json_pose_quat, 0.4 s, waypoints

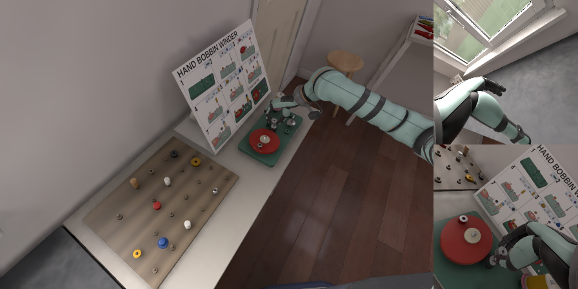R 150 -627 83, 0 1 -100, 86 -50 0, 14, tips 14 28 104, 20 53 105, 5 54 105. L 537 159 319, 0 0 -100, -100 0 0, 81, tips 13 10 103, 18 -89 104, 3 -90 105. Base. Camera 402 -136 612, -7 -60 -79, -100 8 3
{"right": {"position": [0.150, -0.627, 0.083], "rotation": [0.002, -0.867, -0.499, -0.003], "gripper": 0.014, "thumb": [0.014, 0.028, 0.104], "index": [0.020, 0.053, 0.105], "middle": [0.005, 0.054, 0.105]}, "left": {"position": [0.537, 0.159, 0.319], "rotation": [0.000, 0.707, -0.707, -0.002], "gripper": 0.081, "thumb": [0.013, 0.010, 0.103], "index": [0.018, -0.089, 0.104], "middle": [0.003, -0.090, 0.105]}, "base": [0.000, 0.000, 0.000]}

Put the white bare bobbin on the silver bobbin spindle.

{"right": {"position": [0.145, -0.631, 0.081], "rotation": [0.001, -0.870, -0.492, 0.001], "gripper": 0.000, "thumb": [0.014, 0.032, 0.103], "index": [0.020, 0.052, 0.105], "middle": [0.005, 0.052, 0.104]}, "left": {"position": [0.538, 0.159, 0.318]}}
